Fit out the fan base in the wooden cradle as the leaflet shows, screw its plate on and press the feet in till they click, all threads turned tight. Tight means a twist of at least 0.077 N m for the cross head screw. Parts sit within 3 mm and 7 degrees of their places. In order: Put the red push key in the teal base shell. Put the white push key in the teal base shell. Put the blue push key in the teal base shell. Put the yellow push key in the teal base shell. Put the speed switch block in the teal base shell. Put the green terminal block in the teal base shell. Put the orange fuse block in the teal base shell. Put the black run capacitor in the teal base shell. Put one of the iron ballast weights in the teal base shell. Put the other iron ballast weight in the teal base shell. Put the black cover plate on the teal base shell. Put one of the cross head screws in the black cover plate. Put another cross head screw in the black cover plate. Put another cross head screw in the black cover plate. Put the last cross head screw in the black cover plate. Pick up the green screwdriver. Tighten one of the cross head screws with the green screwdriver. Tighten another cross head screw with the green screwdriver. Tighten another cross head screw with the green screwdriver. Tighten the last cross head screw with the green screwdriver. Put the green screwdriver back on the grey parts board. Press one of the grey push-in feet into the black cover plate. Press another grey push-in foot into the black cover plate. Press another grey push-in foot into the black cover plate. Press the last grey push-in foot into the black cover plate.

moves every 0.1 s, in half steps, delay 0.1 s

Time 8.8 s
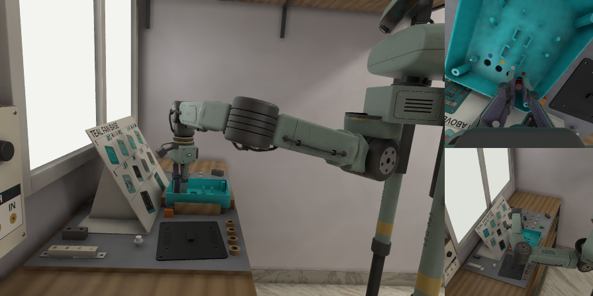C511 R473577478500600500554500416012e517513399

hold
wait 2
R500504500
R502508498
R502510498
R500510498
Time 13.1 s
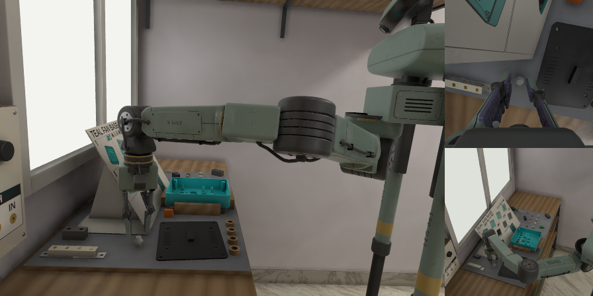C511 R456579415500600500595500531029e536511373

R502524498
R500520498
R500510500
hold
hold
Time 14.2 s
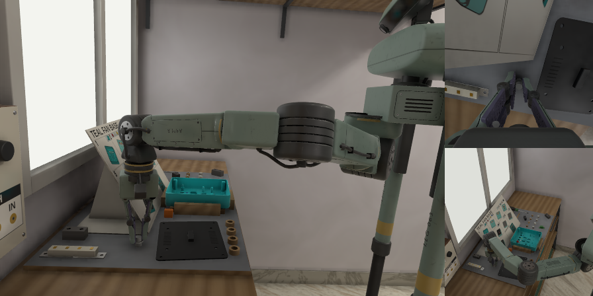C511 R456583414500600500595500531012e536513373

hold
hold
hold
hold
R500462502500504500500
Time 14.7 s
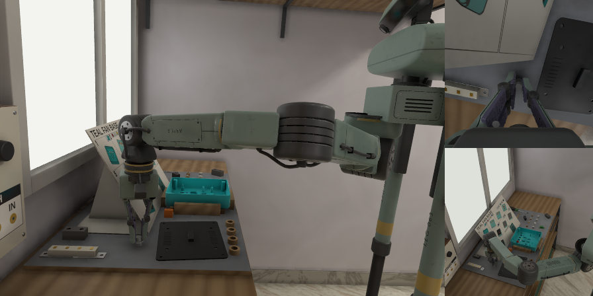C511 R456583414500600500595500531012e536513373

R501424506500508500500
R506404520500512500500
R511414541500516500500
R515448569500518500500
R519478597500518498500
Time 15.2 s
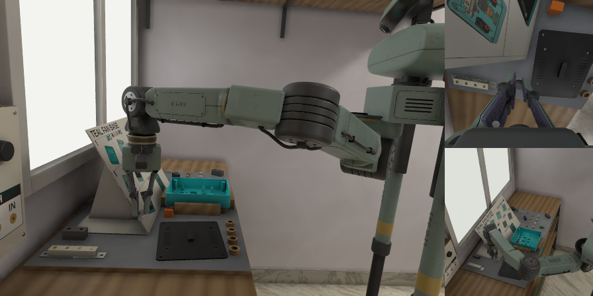C511 R458564420499600500598501521012e536503376

R523496614500520498500
R526502619500522500500
R528502621500524500500e461502546
R526502621500522500500
R524500618500522500500
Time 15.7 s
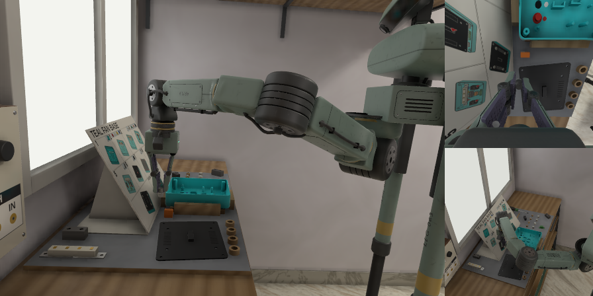C511 R465563451500600499600500501012e527502388

R526498621502522500500
R525500614502520500500
R524506604500518500500
R516530575500514500500
R509554543502510500500
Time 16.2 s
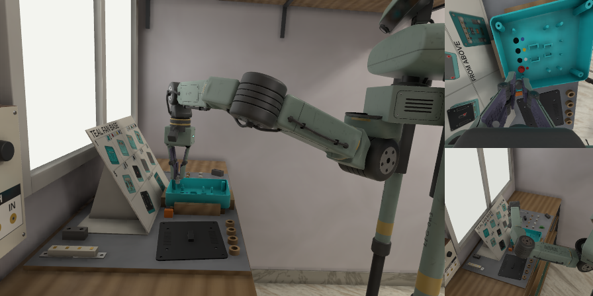C511 R471564481500600499598500482012e517502405

R504564519
R501556504
R500530500
R500510498500500500500
hold
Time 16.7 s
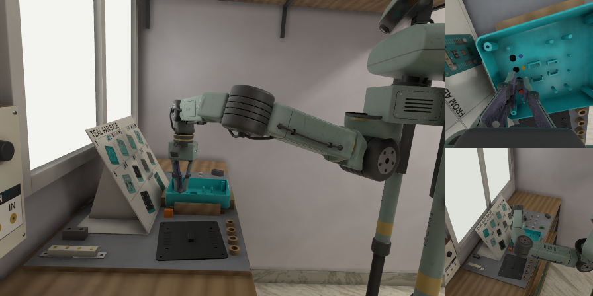C511 R472576485500600500598500479012e515508406

hold
R500502500
R500506498
R500508498
R500508498
R500508500
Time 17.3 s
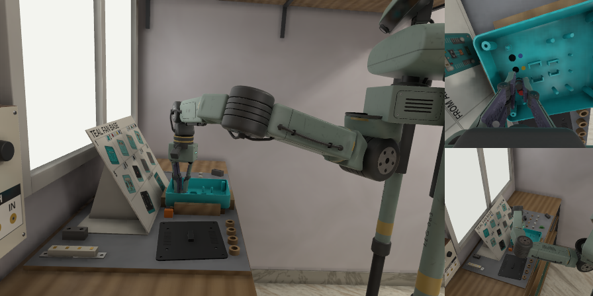C511 R472578485500600500598500479012e515508406

R500506500
R500504500
hold
hold
hold
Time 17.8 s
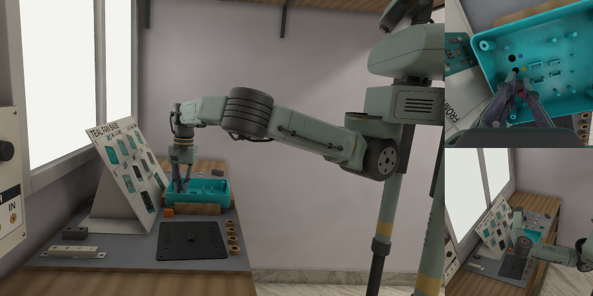C511 R472579485500600500598500479012e515509405

R500508500
R500516500500500500510
R500514500500500500509
hold
hold
hold
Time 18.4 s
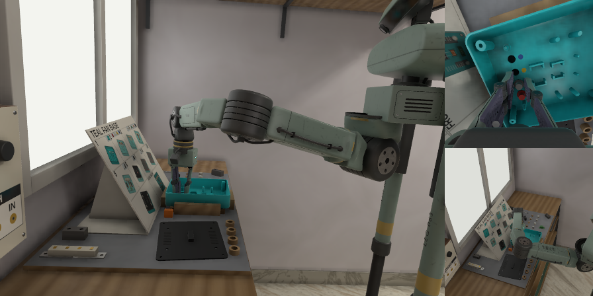C511 R472581485500600500598500479021e515510405

hold
R500468500
R502438500e506478501
R508434500500502500500
R516444500500506500500
R545462502500508500500
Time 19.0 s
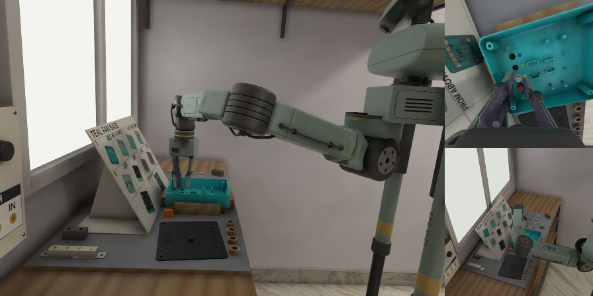C511 R473570485499600500598501478021e517504405

R573478504500512500500
R589494506498514498500
R585502505498512498500
R569506503500510498500
R547504502500506498500
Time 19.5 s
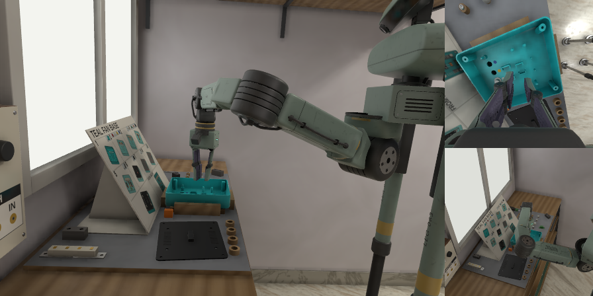C511 R493566486499600500595500468021e521500400

R524502501
R508502500500502500500
R500500500
hold
hold
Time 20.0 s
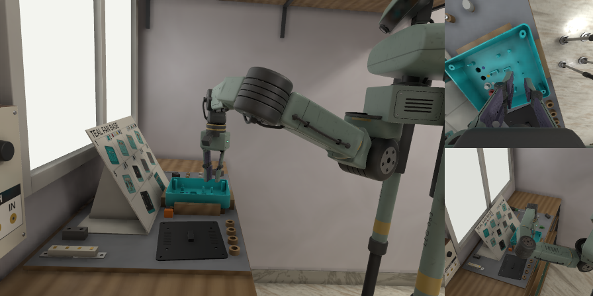C511 R497566486499600500594501466021e522499399

hold
B504498504
B514492517
B528484535
B539478549
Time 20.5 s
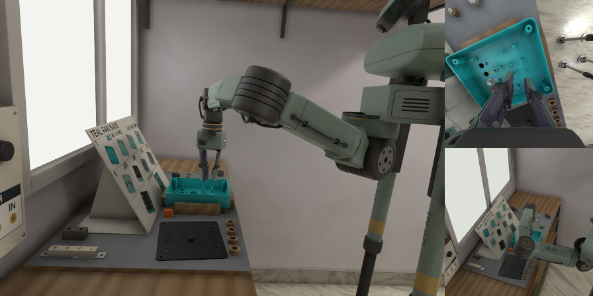C511 R490566482499600500595501470021e518499397

B545475556
B543477553
B536481544
B524487530
B509494512
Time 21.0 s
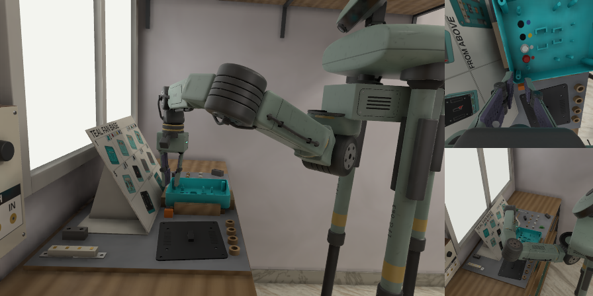C511 R463567467500600500599500487021e507499388

hold
hold
hold
hold
hold
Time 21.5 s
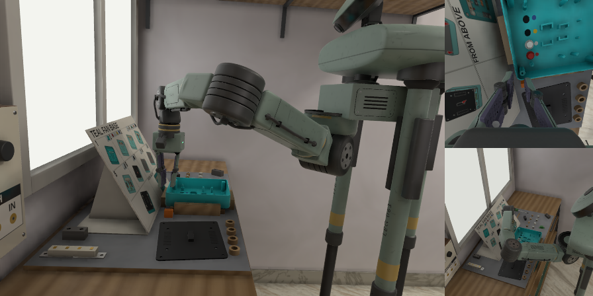C511 R464566467500600500599500487021e507499388

R500498502
R496494509500506500500
R493488523500512500508e482512514
R490494553500520502500e463520535
R490506582499530504500
R491510605499538504500
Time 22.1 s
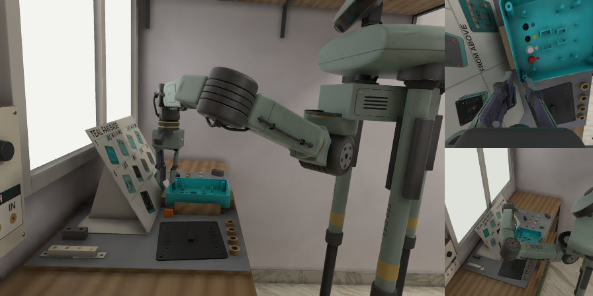C511 R462565475499600500597501476028e500502395

R492510617499544504500
R493508620499546506500
R495506622499550506500
R493504620499550506500
R493506621497552505500
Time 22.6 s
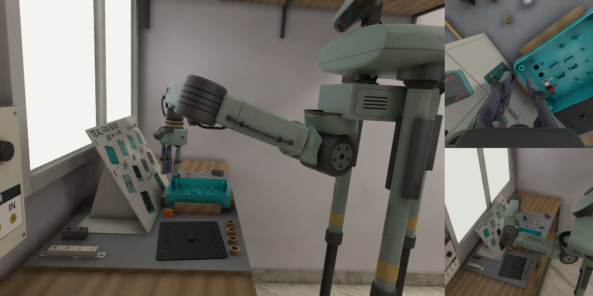C511 R460567506495600499578503438029e487505423

R490506619497550505500
R485506622497550505500
R471504619497550503500
R455504609497548505500
R428504590497548505500
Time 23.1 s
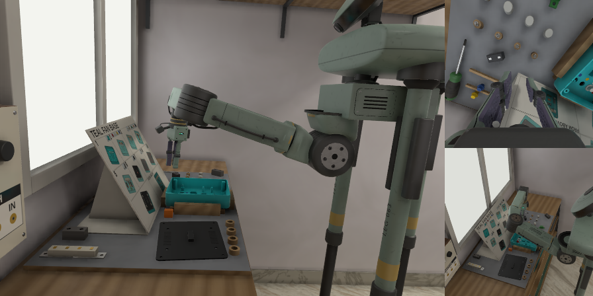C511 R455569538492600498542502409029e485510455

R407506565497546505500
R401514537499540506500
R414524515499532506500
R442534503499520504500
R473538500500510502500
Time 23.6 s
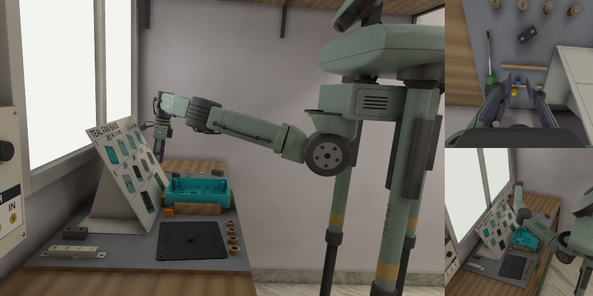C511 R433573551489599499507500400029e489518476

R490526498
hold
hold
hold
R497510497
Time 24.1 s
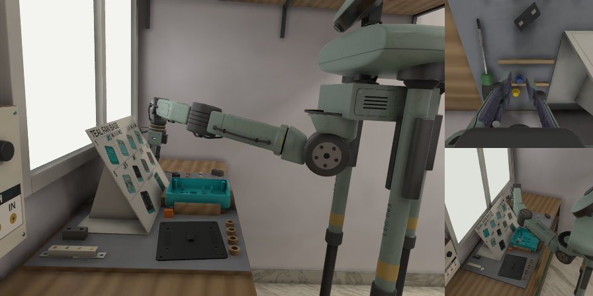C511 R431577550488599499505500400029e488519475

R495522497
R497526497
R498520498
R500510500
hold
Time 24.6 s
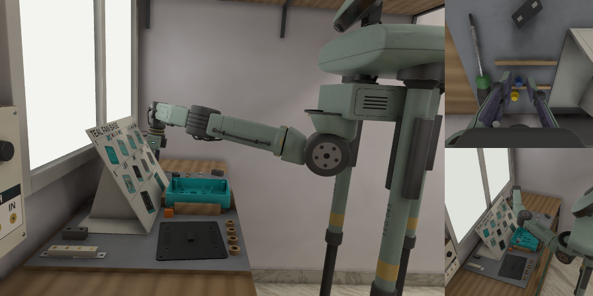C511 R431582550488599499505499400029e488522475

hold
R500500500500500502478
hold
hold
hold
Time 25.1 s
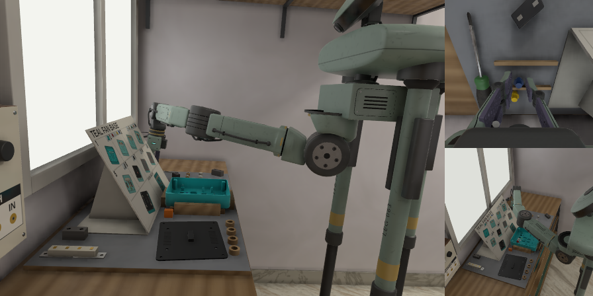C511 R431583550487599499505499400019e488522475

hold
hold
hold
hold
hold
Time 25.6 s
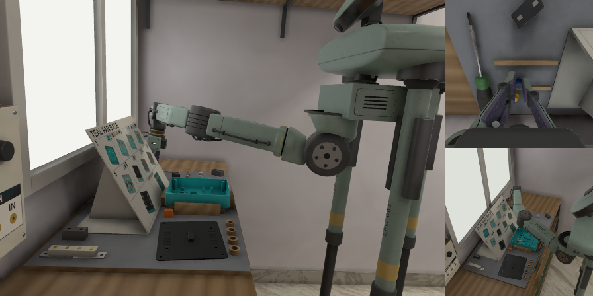C511 R431582550487599499505499400012e488522475

hold
R506466499500508498500
R516434500500520498500
R544426498498532498500
R574444492498542498500
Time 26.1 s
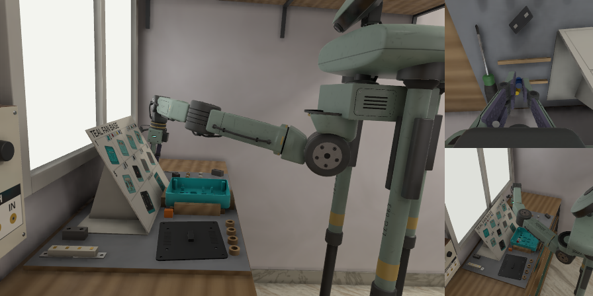C511 R435572550488599500491499400012e487516471

R595464478499552496500
R600480457497556495500
R582488428497560495500e485492392
R559490403499562494500
R534490387499562494500
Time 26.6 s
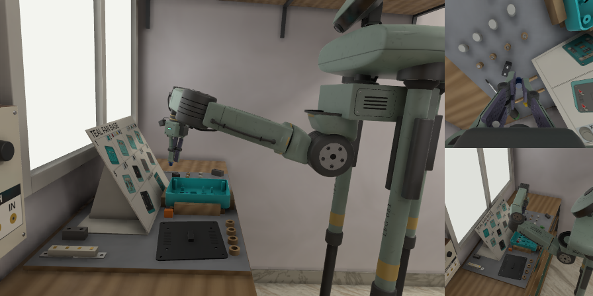C511 R457565535491599505443499418012e484510444

R521490382499562496500
R517492381500564498500
R518490385500560498500
R526484387500558500500
R534482403500552500500
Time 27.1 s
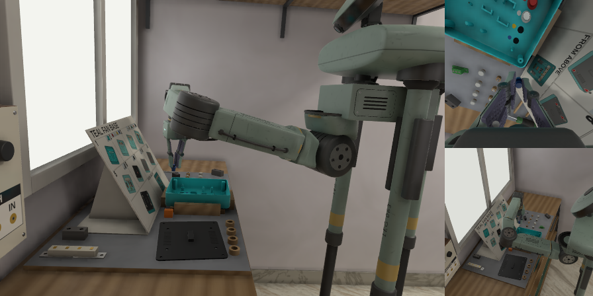C511 R463561504495599510408500461012e489512411

R538492431500542500500
R536508457500532498500
R527542481500528498500
R516570493502528500500
R506572499502518500500e496552491
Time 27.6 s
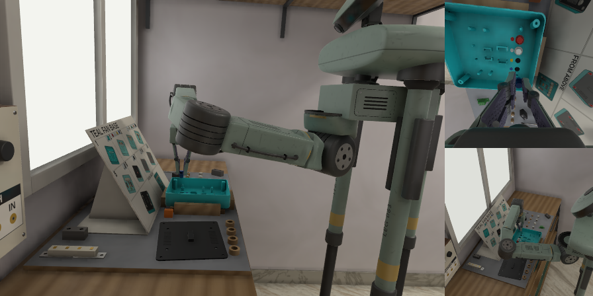C511 R471568494498599512400499492012e493519399

R502554500e497536495
R500530500
hold
hold
hold
R502504500
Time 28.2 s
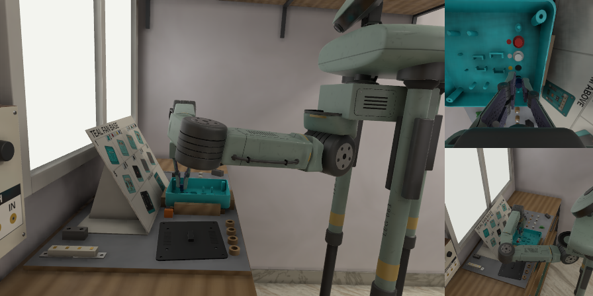C511 R471576494499599513400499495012e492524398

R502510500
R500512502
R500510502
R500506500
hold
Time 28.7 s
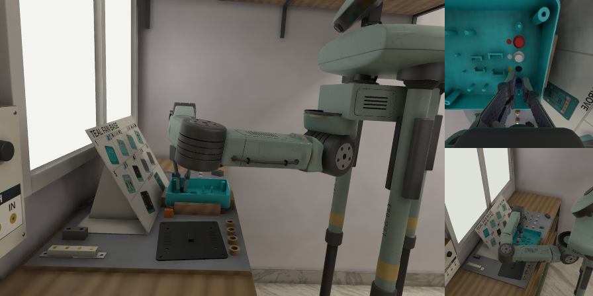C511 R471578494499599513400499495012e492525398

hold
R500510500
R500516500500500500510
R500512500
hold
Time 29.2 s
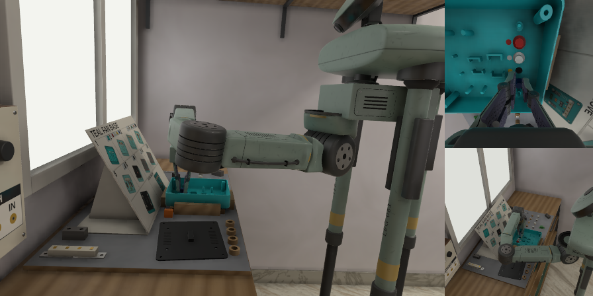C511 R471580494499599513400499495016e492526398

hold
R500500500
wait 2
R500464500
R498432502500502500500
R487432503499508504500
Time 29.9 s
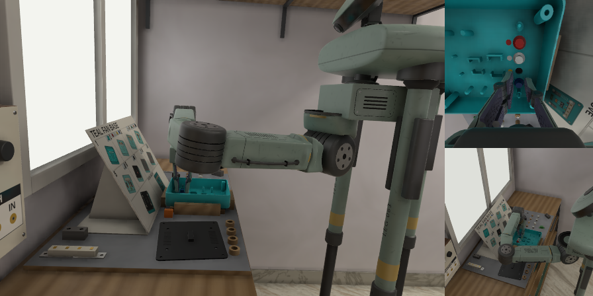C511 R471575494499599513400499495022e492522399

R473452512497518505507
R456478541496530509500
R449496572493542515500
R459504601492550519500
R474502615489554520500
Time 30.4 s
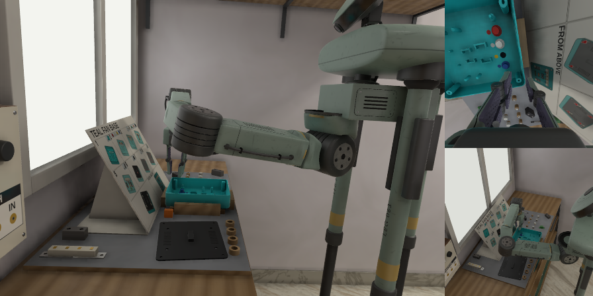C511 R461567505493599510403491521029e486518415

R485502622487558522500
R486500626487560522500
R478500624485562521500
R463498619483562521500
R436496594481560518500
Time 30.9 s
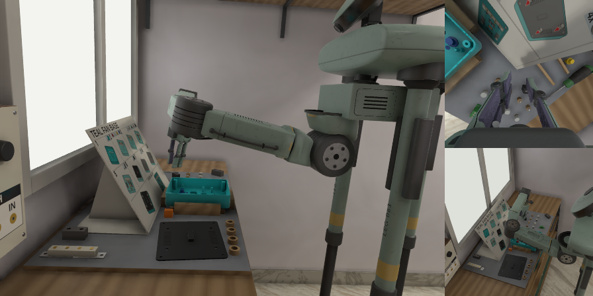C511 R456567537480598504431483570029e483514449

R407494575480560518500
R387498546480558518500
R382504524480554516500
R385518511480548516500
R405532503482540514500
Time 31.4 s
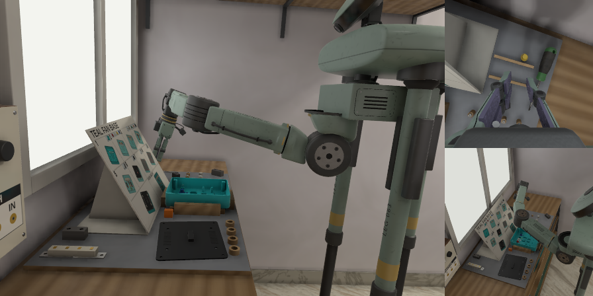C511 R430567552468595499477493597029e488516472

R439542498488528509500
R474544498493514505500
R492530500497506503500
hold
hold
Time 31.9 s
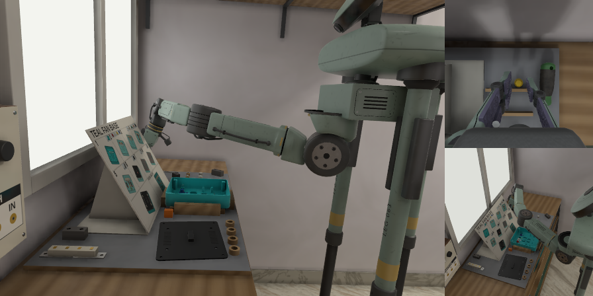C511 R419576552463593498495500600029e488521476

hold
R500514500
R502526498
R502530498
R500522500
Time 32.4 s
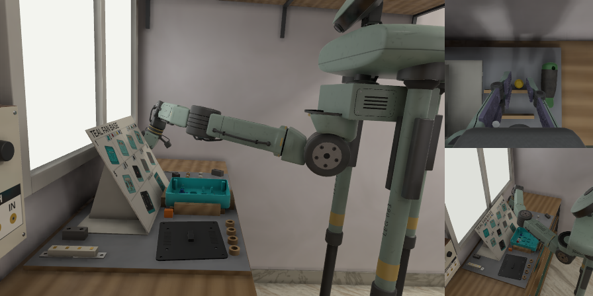C511 R419580552463593498495500600029e488523475

R500512500
hold
hold
R500500500500500500478
hold
hold
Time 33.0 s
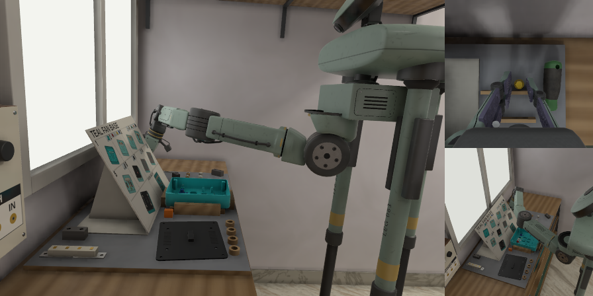C511 R419582552462593498495500600026e488523475

hold
hold
hold
hold
hold
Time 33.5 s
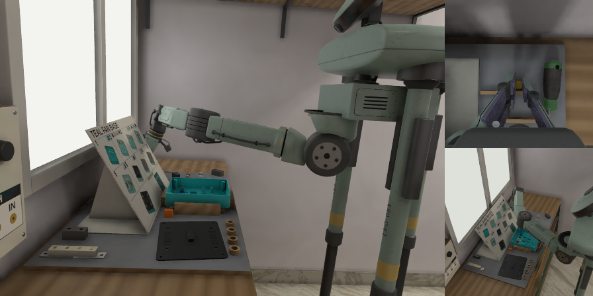C511 R419582552462593498495500600012e488523475

hold
hold
R506468499500496500500
R518438500500490498500
R549430499501480496500
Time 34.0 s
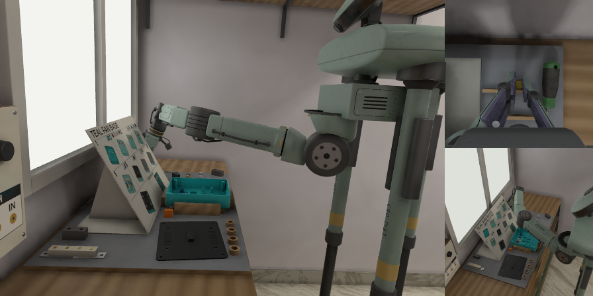C511 R421575552463593497491500600011e488520475

R581446496501474496500
R601464488501470496500
R612478478501468494500e492480463
R607490461499466494500
R598492438499464496500
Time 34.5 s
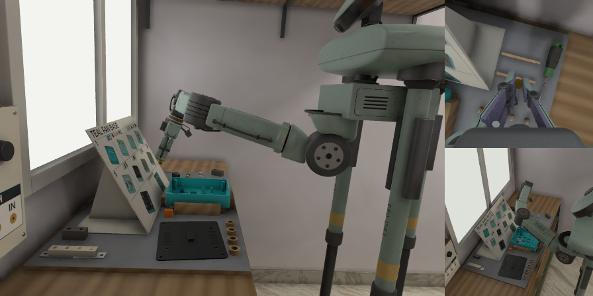C511 R447566547467594489465499594011e486512465

R571492414499464496500
R547492394499462496500
R527492383498462498500
R516492383498462498500
R513490380497462497500
